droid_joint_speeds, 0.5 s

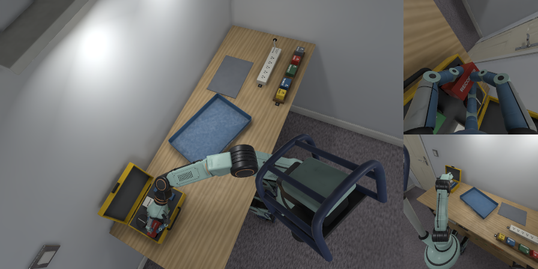R joints -32 33 73 57 47 -33, 497 505 973, 2 81 -59, 88 27 40, 19, tips 0 -24 147, 6 3 139, -18 13 146. Torso joints 145. Base. Camera 123 391 2085, 30 -33 -90, -89 -44 -14

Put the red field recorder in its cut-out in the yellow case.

[-0.01, -0.04, 0.07, 0.04, -0.08, -0.10, 0.97, 0.000, 0.000, 0.000, 0.000, 0.000, 0.000, -0.005, -0.002, 0.002, 0.000, 0.000, 0.000, 0.000]
